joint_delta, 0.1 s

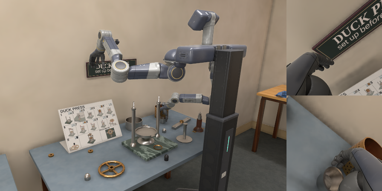R joints 55 20 -92 86 -4 -56 43, 482 -116 41, 0 0 -100, 100 0 0, 67, tips 15 6 124, 24 87 125, 6 88 125, -10 40 66, -21 39 59. L joints 62 94 -55 72 77 -88 6, 561 415 508, 0 0 -100, -100 1 0, 96, tips 15 12 123, 21 -106 124, 4 -106 125, -13 -107 122, -28 -104 102. Torso joints 656. Base. Camera -728 1088 740, 74 -61 -28, -63 -78 2

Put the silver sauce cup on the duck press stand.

R504499497500499501499477t500512500i500488500m500488500r500500500l500500501
